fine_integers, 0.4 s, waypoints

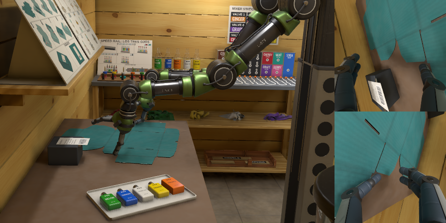R 708 -186 835, 65 36 -67, 59 32 74, 39, tips 0 -29 146, 12 28 147, -12 28 147. L 786 176 870, 60 -43 -67, -55 39 -74, 126, tips 0 74 146, 12 -74 147, -12 -74 147. Base. Camera 629 1788 1422, -5 -96 -27, -100 4 3
70824,-18560,83461,12937,21919,9749,3944,0,-2880,14558,1151,2774,14671,-1152,2774,14671,78647,17590,86997,-11834,22889,-10156,12610,0,7425,14582,1152,-7406,14654,-1151,-7405,14655,0,0,0

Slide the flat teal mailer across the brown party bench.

65349,-18299,83183,12792,22022,9796,3982,0,-2917,14582,1151,2809,14678,-1151,2809,14678,71525,17610,86614,-12011,22729,-10071,12610,0,7626,14501,1151,-7410,14652,-1151,-7410,14652,-5,-16,-2
